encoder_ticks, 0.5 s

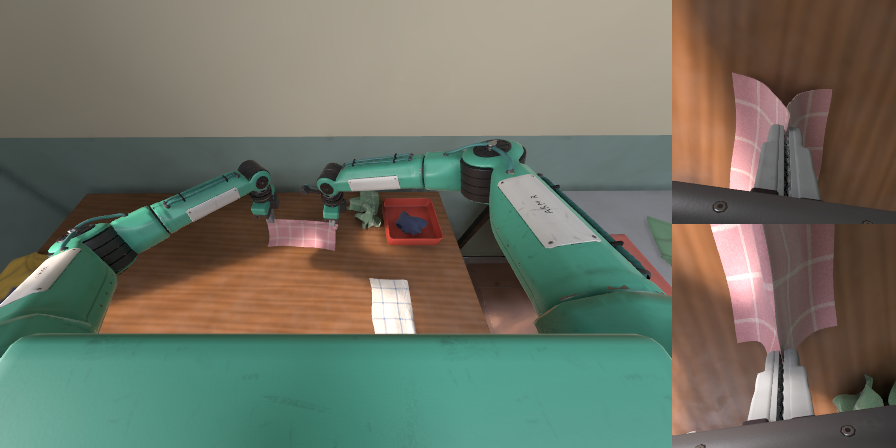R joints 80 9 -111 76 85 -66 -17, 606 14 879, 0 1 -100, 100 -7 0, 2. L joints 55 38 -71 86 63 -84 -50, 622 236 878, 0 0 -100, 100 -7 1, 2. Torso joints 758. Base. Head 0 54. Camera 130 2 1538, 58 0 -82, 0 -100 0
2959,2155,788,2909,3018,1302,1856,2,2671,2479,1244,3024,2764,1092,1484,2,758,0,0,2048,2048,2666

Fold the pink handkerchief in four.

3006,2183,805,3003,3027,1266,1933,1,2696,2512,1261,3102,2791,1039,1494,1,758,0,0,2048,2048,2667
